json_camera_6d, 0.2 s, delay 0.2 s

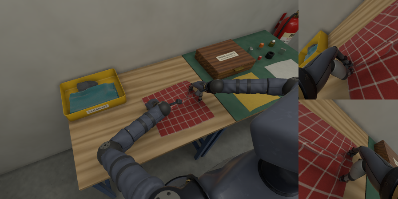R 293 -30 1080, 0 57 82, -41 -75 52, 80, tips 15 -2 125, 24 94 126, 6 93 125, -10 41 60, -21 40 54. L 37 70 1013, 1 56 83, 41 75 -51, 0, tips 15 -27 123, 22 -42 123, 5 -41 122, -10 -43 56, -22 -42 51. Base. Camera 875, -1 -59 -81
{"right": {"position": [0.293, -0.030, 1.080], "rotation": [-0.911, 0.340, -0.233, -0.412, -0.750, 0.517], "gripper": 0.080, "thumb": [0.015, -0.002, 0.125], "index": [0.024, 0.094, 0.126], "middle": [0.006, 0.093, 0.125], "ring": [-0.010, 0.041, 0.060], "little": [-0.021, 0.040, 0.054]}, "left": {"position": [0.037, 0.070, 1.013], "rotation": [0.911, -0.344, 0.226, 0.412, 0.754, -0.512], "gripper": 0.000, "thumb": [0.015, -0.027, 0.123], "index": [0.022, -0.042, 0.123], "middle": [0.005, -0.041, 0.122], "ring": [-0.010, -0.043, 0.056], "little": [-0.022, -0.042, 0.051]}, "base": [0.000, 0.000, 0.000]}

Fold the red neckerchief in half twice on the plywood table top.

{"right": {"position": [0.296, -0.023, 1.083], "rotation": [-0.911, 0.340, -0.232, -0.412, -0.754, 0.512], "gripper": 0.080, "thumb": [0.015, 0.000, 0.125], "index": [0.024, 0.094, 0.126], "middle": [0.006, 0.093, 0.125], "ring": [-0.010, 0.041, 0.062], "little": [-0.021, 0.039, 0.057]}, "left": {"position": [0.035, 0.073, 1.019], "rotation": [0.910, -0.343, 0.232, 0.414, 0.753, -0.511], "gripper": 0.000, "thumb": [0.016, -0.035, 0.122], "index": [0.022, -0.040, 0.122], "middle": [0.005, -0.039, 0.122], "ring": [-0.010, -0.043, 0.056], "little": [-0.021, -0.042, 0.051]}, "base": [0.000, 0.000, 0.000]}
